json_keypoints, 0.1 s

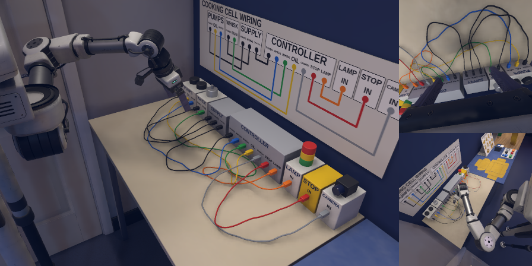R 676 117 200, 36 0 -93, 0 100 0, 110. Base. Camera 237 -749 715, 43 71 -56, 86 -52 0
{"arm": {"points": [633.3, 117.1, 312.1, 676.1, 51.8, 200.2, 676.4, 181.8, 200.0]}, "base": [0.0, 0.0, 0.000]}

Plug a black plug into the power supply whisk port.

{"done": true}
